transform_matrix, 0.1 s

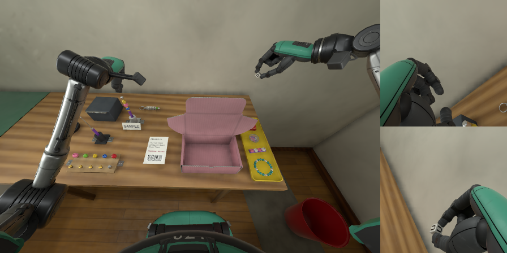R 580 -261 1038, 30 30 -91, 64 64 43, 3, tips 15 34 124, 16 59 125, 7 45 64, -10 42 57, -22 41 52. L 583 245 998, 36 26 -90, -93 1 -37, 11, tips 17 -29 106, 18 -65 108, 6 -44 74, -10 -41 66, -21 -39 60. Base. Head -1 43. Camera 159 0 1273, 61 -2 -79, -2 -100 0
right matrix: -0.707 0.639 0.304 0.580 0.707 0.641 0.298 -0.261 -0.005 0.425 -0.905 1.038; gripper: 0.003; thumb: 0.015 0.034 0.124; index: 0.016 0.059 0.125; middle: 0.007 0.045 0.064; ring: -0.010 0.042 0.057; little: -0.022 0.041 0.052
left matrix: 0.087 -0.927 0.365 0.583 -0.967 0.010 0.256 0.245 -0.241 -0.375 -0.895 0.998; gripper: 0.011; thumb: 0.017 -0.029 0.106; index: 0.018 -0.065 0.108; middle: 0.006 -0.044 0.074; ring: -0.010 -0.041 0.066; little: -0.021 -0.039 0.060
base: 0.000 0.000 0.000
head: -0.021 0.755

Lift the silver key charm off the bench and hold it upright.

right matrix: -0.707 0.638 0.304 0.579 0.707 0.641 0.299 -0.262 -0.004 0.426 -0.905 1.038; gripper: 0.000; thumb: 0.016 0.041 0.123; index: 0.016 0.054 0.124; little: -0.021 0.040 0.052
left matrix: 0.087 -0.926 0.366 0.583 -0.967 0.011 0.256 0.244 -0.241 -0.376 -0.895 0.998; thumb: 0.017 -0.028 0.106; middle: 0.006 -0.043 0.074
base: 0.005 0.010 -0.043
